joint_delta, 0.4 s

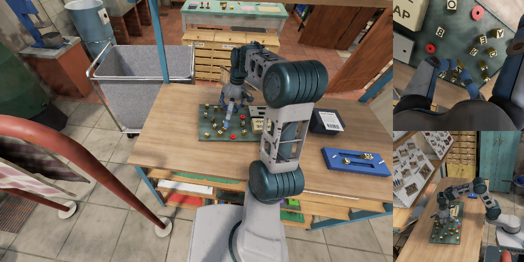R joints 8 -25 19 95 0 66 -65, 602 96 92, 0 0 -100, 13 99 0, 14, tips 0 -17 157, 126 0 136, 0 16 157, -126 0 136. Torso joints 547. Base. Camera 14 175 651, 60 9 -79, 15 -99 0

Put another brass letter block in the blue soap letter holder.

R579502430561500512517486t500506497i500500500m500491496r500500500 B500500500
